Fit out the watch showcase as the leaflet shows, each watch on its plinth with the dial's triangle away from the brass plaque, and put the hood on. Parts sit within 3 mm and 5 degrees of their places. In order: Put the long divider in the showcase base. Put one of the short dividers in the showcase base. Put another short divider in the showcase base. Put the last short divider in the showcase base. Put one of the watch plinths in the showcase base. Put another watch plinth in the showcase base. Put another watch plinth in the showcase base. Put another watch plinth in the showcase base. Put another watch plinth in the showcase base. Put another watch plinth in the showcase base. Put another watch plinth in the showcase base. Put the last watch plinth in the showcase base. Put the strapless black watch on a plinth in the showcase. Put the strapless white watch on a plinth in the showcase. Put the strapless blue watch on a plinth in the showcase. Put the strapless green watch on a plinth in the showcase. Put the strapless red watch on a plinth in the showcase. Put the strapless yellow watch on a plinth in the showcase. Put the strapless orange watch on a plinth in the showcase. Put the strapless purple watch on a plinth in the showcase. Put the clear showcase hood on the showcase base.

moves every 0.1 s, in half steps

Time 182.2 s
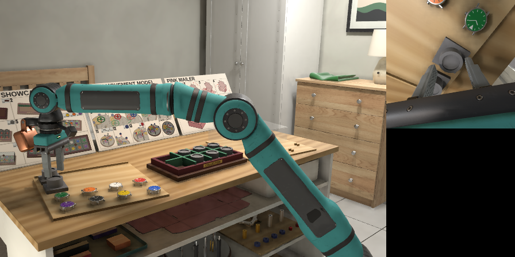C514 R395611538500600500472501404053

hold
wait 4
R505496503
hold
hold
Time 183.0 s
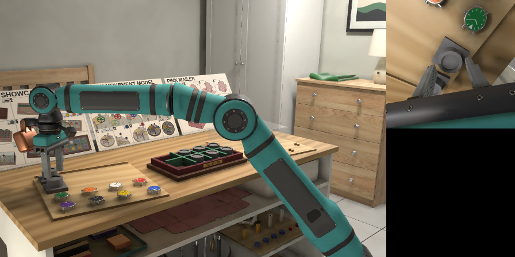C514 R395611539500600500472500404053

hold
hold
R502496501500500500506
R502498501
R502502501
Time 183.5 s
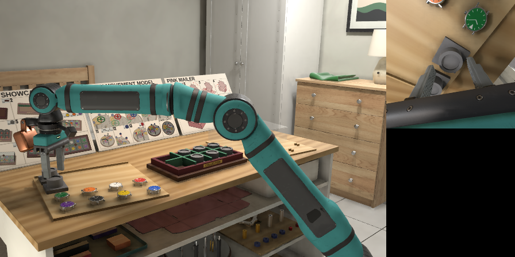C514 R395611539500600500472501404059

R502510501
R502518501
R502526501
R502524501
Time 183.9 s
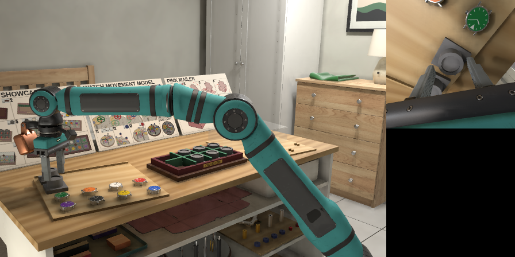C514 R395614539500600500472501404059

R502518501
R502508501
hold
hold
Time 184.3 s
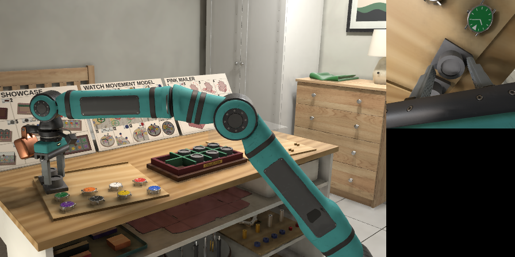C514 R395616539500600500472501404059

hold
R502496501501498502485
hold
hold
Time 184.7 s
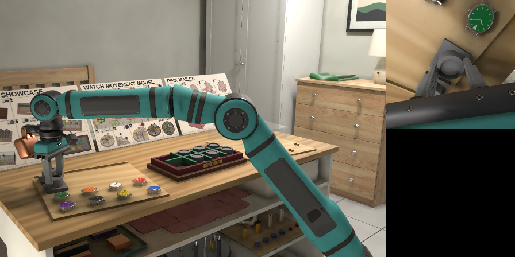C514 R395616539500600501473501404047

R504498501498500501500
R504496499498500501496
R502488501
R502474499500500500500
